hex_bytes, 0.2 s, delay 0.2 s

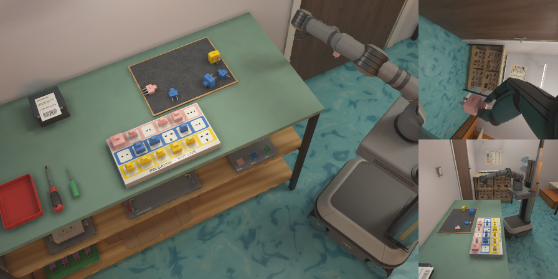R 471 1270 1187, 53 69 -48, 67 0 74, 3, tips 13 27 104, 13 50 105, 5 34 54. Base. Camera 1415, -2 85 52, 100 3 0

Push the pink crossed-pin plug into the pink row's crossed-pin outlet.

7FE7FC800800800800FFF80080080080080080080080080082C8CD7EE
